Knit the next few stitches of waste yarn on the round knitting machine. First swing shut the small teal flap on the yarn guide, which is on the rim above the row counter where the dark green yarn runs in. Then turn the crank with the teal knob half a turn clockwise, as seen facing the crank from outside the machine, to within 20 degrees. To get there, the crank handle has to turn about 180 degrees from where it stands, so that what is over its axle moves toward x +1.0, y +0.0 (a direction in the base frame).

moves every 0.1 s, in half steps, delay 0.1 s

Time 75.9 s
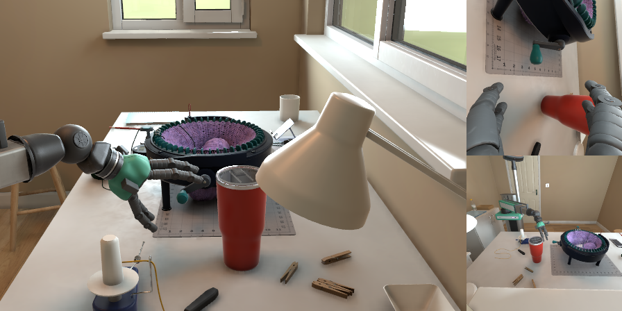C520 R468618499569562538566425502126t518426647i518574646m482573647r482426646e410580457

done
